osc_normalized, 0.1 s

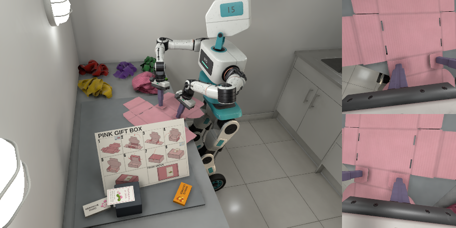R 442 21 914, 2 25 -97, 48 -85 -21, 0. L 361 165 913, 19 -13 -97, 48 -85 21, 0. Base. Camera 807 1329 1932, -25 -74 -63, -96 28 6

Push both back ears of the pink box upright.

[0.025, -0.008, 0.132, -0.008, -0.016, 0.001, 1.00, 0.009, 0.011, 0.117, 0.012, 0.011, 0.001, 1.00, 0.000, 0.000, 0.000]
